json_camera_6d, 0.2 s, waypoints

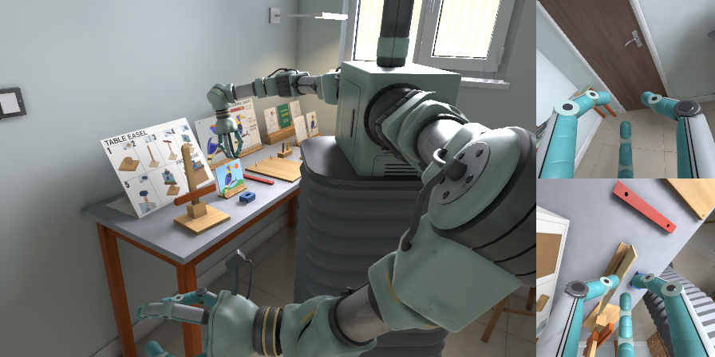R -148 -99 1447, 19 95 25, 80 0 -60, 23, tips 0 -19 147, 16 10 146, -17 10 146. L -157 204 503, -97 3 24, 21 -37 90, 51, tips 0 34 147, 29 -16 146, -29 -17 147. Base. Camera 1405, 1 -92 -39
{"right": {"position": [-0.148, -0.099, 1.447], "rotation": [0.566, -0.313, 0.763, 0.804, 0.001, -0.595], "gripper": 0.023, "thumb": [0.000, -0.019, 0.147], "index": [0.016, 0.010, 0.146], "middle": [-0.017, 0.010, 0.146]}, "left": {"position": [-0.157, 0.204, 0.503], "rotation": [-0.111, -0.928, -0.356, 0.210, -0.372, 0.904], "gripper": 0.051, "thumb": [0.000, 0.034, 0.147], "index": [0.029, -0.016, 0.146], "middle": [-0.029, -0.017, 0.147]}, "base": [0.000, 0.000, 0.000]}

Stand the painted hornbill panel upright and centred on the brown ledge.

{"right": {"position": [-0.144, -0.071, 1.455], "rotation": [0.560, -0.315, 0.766, 0.808, 0.005, -0.588], "gripper": 0.014, "thumb": [0.000, -0.014, 0.147], "index": [0.012, 0.008, 0.146], "middle": [-0.014, 0.008, 0.146]}, "left": {"position": [-0.157, 0.204, 0.503], "rotation": [-0.111, -0.928, -0.356, 0.210, -0.372, 0.904], "gripper": 0.051, "thumb": [0.000, 0.034, 0.147], "index": [0.029, -0.017, 0.147], "middle": [-0.028, -0.016, 0.147]}, "base": [0.000, 0.000, 0.000]}
